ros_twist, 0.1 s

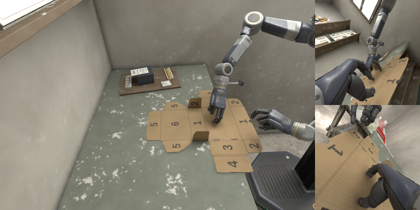R 565 -40 868, 25 0 -97, 8 100 2, 70, tips 15 4 124, 24 90 125, 6 89 125, -10 40 66, -21 39 60. L 406 82 934, 52 -48 -71, -51 49 -71, 44, tips 15 -17 124, 23 -76 125, 6 -77 125, -10 -40 66, -21 -39 59. Base. Camera 793 697 1575, 7 -77 -64, -100 -2 -9

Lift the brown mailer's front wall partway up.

right_twist: {linear: {x: 0.000, y: 0.000, z: 0.000}, angular: {x: 0.00, y: 0.00, z: 0.00}}
right_gripper: {position: 0.072}
right_thumb: {thumb_x: 0.000, thumb_y: 0.000, thumb_z: 0.000}
right_index: {index_x: 0.000, index_y: 0.000, index_z: 0.000}
right_middle: {middle_x: 0.000, middle_y: 0.000, middle_z: 0.000}
right_ring: {ring_x: 0.000, ring_y: 0.000, ring_z: 0.000}
right_little: {little_x: 0.000, little_y: 0.000, little_z: 0.000}
left_twist: {linear: {x: -0.059, y: -0.032, z: -0.206}, angular: {x: 0.00, y: 0.00, z: 0.00}}
left_gripper: {position: 0.045}
left_thumb: {thumb_x: 0.000, thumb_y: 0.000, thumb_z: 0.000}
left_index: {index_x: 0.000, index_y: 0.000, index_z: 0.000}
left_middle: {middle_x: 0.000, middle_y: 0.000, middle_z: 0.000}
left_ring: {ring_x: 0.000, ring_y: 0.000, ring_z: 0.000}
left_little: {little_x: 0.000, little_y: 0.000, little_z: 0.000}
cmd_vel: {linear: {x: 0.000, y: 0.000}, angular: {z: 0.00}}
